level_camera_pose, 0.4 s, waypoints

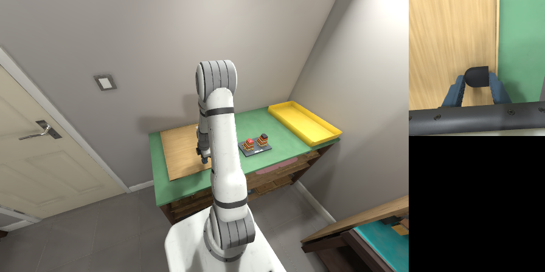R -3 715 507, -1 100 0, 37 0 -93, 39. Base. Head -25 45. Camera 1578, 0 71 71, 100 0 0
R499679377499600500537500407039 B500500500 E500500

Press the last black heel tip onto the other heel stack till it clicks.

R534670391500600500536500407031
